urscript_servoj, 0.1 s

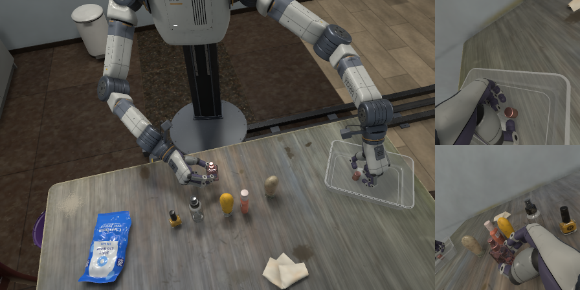R joints 41 16 -46 76 -111 31 -138, 655 67 74, -5 91 -42, 100 6 0, 15, tips 14 29 124, 23 60 125, 5 59 126, -10 43 56, -22 42 51. L joints 55 53 -46 55 61 -63 20, 648 533 26, -12 -15 -98, -91 -38 17, 22, tips 16 -21 107, 17 -73 108, 6 -43 74, -10 -40 66, -22 -39 59. Torso joints 576. Base. Camera 1157 131 888, -60 -5 -80, 0 100 -6
servoj([0.7217, 0.2802, -0.7982, 1.3232, -1.9295, 0.5456, -2.4139]) # right
rq_move(214) # right
set_thumb([0.014, 0.029, 0.124]) # right
set_index([0.023, 0.060, 0.125]) # right
set_middle([0.005, 0.059, 0.126]) # right
set_ring([-0.010, 0.043, 0.056]) # right
set_little([-0.022, 0.042, 0.051]) # right
servoj([0.9584, 0.9245, -0.8073, 0.9646, 1.0698, -1.0923, 0.3525]) # left
rq_move(197) # left
set_thumb([0.016, -0.021, 0.107]) # left
set_index([0.017, -0.073, 0.108]) # left
set_middle([0.006, -0.043, 0.074]) # left
set_ring([-0.010, -0.040, 0.066]) # left
set_little([-0.022, -0.039, 0.059]) # left
set_torso([0.576])
set_base([0.000, 0.000, 0.0000])

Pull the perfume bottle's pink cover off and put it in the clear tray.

servoj([0.7088, 0.2740, -0.8044, 1.2945, -1.8948, 0.5224, -2.4662]) # right
rq_move(253) # right
set_thumb([0.016, 0.058, 0.113]) # right
set_index([0.021, 0.046, 0.120]) # right
set_middle([0.005, 0.045, 0.119]) # right
set_little([-0.021, 0.041, 0.051]) # right
servoj([0.9799, 0.9469, -0.7984, 0.9908, 1.0756, -1.1321, 0.3522]) # left
set_index([0.016, -0.073, 0.107]) # left
set_little([-0.021, -0.040, 0.059]) # left
set_base([0.000, 0.000, -0.0001])
